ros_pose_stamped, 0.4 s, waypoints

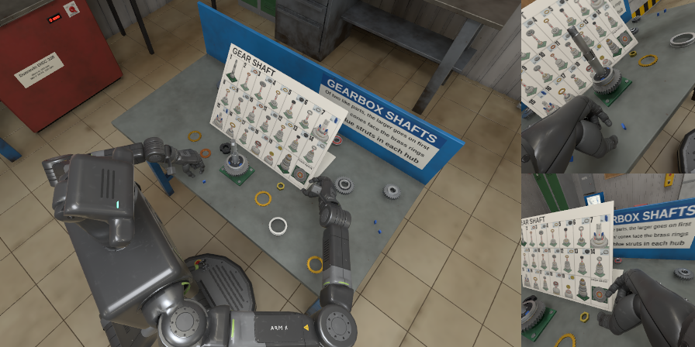R 550 -21 955, -19 69 -70, 96 27 0, 18, tips 15 24 124, 15 70 125, 6 44 74, -10 40 66, -22 39 59. L 267 324 840, -1 -14 -99, -100 8 0, 9, tips 15 -30 124, 15 -64 126, 6 -44 74, -10 -40 66, -21 -39 59. Base. Camera 124 -353 1924, 28 42 -86, 82 -57 -1
right_pose: {position: {x: 0.5503, y: -0.0211, z: 0.9548}, orientation: {x: -0.558, y: -0.733, z: -0.236, w: 0.311}}
right_gripper: {position: 0.0177}
right_thumb: {thumb_x: 0.0147, thumb_y: 0.0241, thumb_z: 0.1242}
right_index: {index_x: 0.0151, index_y: 0.0697, index_z: 0.1253}
right_middle: {middle_x: 0.0061, middle_y: 0.0440, middle_z: 0.0740}
right_ring: {ring_x: -0.0102, ring_y: 0.0400, ring_z: 0.0659}
right_little: {little_x: -0.0218, little_y: 0.0394, little_z: 0.0591}
left_pose: {position: {x: 0.2666, y: 0.3242, z: 0.8405}, orientation: {x: 0.676, y: -0.733, z: 0.049, w: 0.051}}
left_gripper: {position: 0.0090}
left_thumb: {thumb_x: 0.0148, thumb_y: -0.0297, thumb_z: 0.1243}
left_index: {index_x: 0.0155, index_y: -0.0636, index_z: 0.1256}
left_middle: {middle_x: 0.0061, middle_y: -0.0438, middle_z: 0.0738}
left_ring: {ring_x: -0.0096, ring_y: -0.0400, ring_z: 0.0657}
left_little: {little_x: -0.0213, little_y: -0.0388, little_z: 0.0595}
base: {forward: 0.0000, left: 0.0000, turn_left: 0.000}

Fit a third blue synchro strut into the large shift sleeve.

right_pose: {position: {x: 0.5506, y: -0.0214, z: 0.9546}, orientation: {x: -0.558, y: -0.733, z: -0.236, w: 0.311}}
right_gripper: {position: 0.0178}
right_thumb: {thumb_x: 0.0149, thumb_y: 0.0245, thumb_z: 0.1242}
right_index: {index_x: 0.0149, index_y: 0.0694, index_z: 0.1253}
right_middle: {middle_x: 0.0060, middle_y: 0.0440, middle_z: 0.0739}
right_ring: {ring_x: -0.0102, ring_y: 0.0405, ring_z: 0.0658}
right_little: {little_x: -0.0214, little_y: 0.0399, little_z: 0.0588}
left_pose: {position: {x: 0.2794, y: 0.3030, z: 0.8061}, orientation: {x: 0.689, y: -0.722, z: 0.049, w: 0.051}}
left_gripper: {position: 0.0096}
left_thumb: {thumb_x: 0.0149, thumb_y: -0.0292, thumb_z: 0.1250}
left_index: {index_x: 0.0154, index_y: -0.0639, index_z: 0.1256}
left_middle: {middle_x: 0.0057, middle_y: -0.0439, middle_z: 0.0730}
left_ring: {ring_x: -0.0096, ring_y: -0.0400, ring_z: 0.0655}
left_little: {little_x: -0.0211, little_y: -0.0388, little_z: 0.0596}
base: {forward: -0.0001, left: 0.0001, turn_left: 0.000}
